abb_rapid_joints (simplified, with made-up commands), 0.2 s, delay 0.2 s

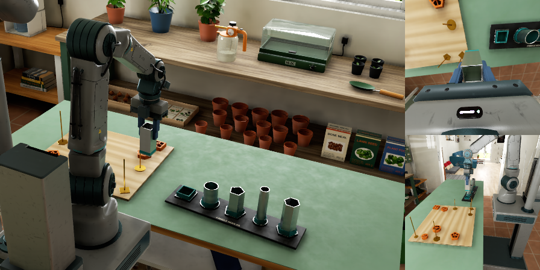R joints -20 1 -19 126 2 54 2, 405 13 231, 0 2 -100, -3 -100 -2, 39. Torso joints 522. Base. Camera -868 -679 1047, 81 32 -49, 40 -91 6
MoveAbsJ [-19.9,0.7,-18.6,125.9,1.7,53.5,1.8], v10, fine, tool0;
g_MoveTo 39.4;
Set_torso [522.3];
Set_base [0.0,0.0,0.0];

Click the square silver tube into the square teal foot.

MoveAbsJ [-10.2,8.2,-24.9,124.1,5.3,48.7,-15.5], v300, fine, tool0;
g_MoveTo 0.0;
Set_base [0.1,0.0,0.0];
